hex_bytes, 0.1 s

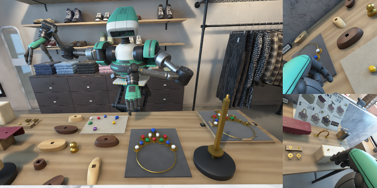R -614 110 844, 0 100 0, -61 0 -79, 96, tips 15 -12 123, 21 106 124, 4 106 125, -13 107 122, -28 104 102. L -68 351 622, -1 100 0, -1 0 100, 12, tips 16 -28 124, 15 -67 125, 6 -43 74, -9 -40 66, -21 -39 59. Base. Camera 421, -1 38 93, 100 3 0

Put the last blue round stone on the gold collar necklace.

8008008008008008000008008008008008008008008008008008008008008008009178557FF800800800E01800800800800800800800800800800800800800800800800800800
